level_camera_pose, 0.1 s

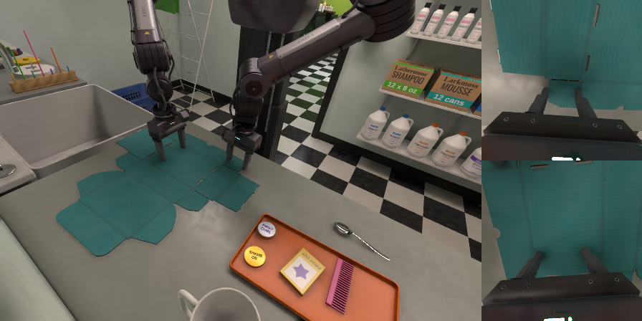R -183 460 608, 10 99 -7, -54 0 -84, 80. L 30 459 574, -6 100 4, -84 -7 54, 51. Base. Camera 475, 6 62 78, 100 -9 0
R454615402510599493446500416080 L508615394494600504416493554051 B500500500

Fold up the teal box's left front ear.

R455618402511599493446500416080 L506612394492600505416491554050
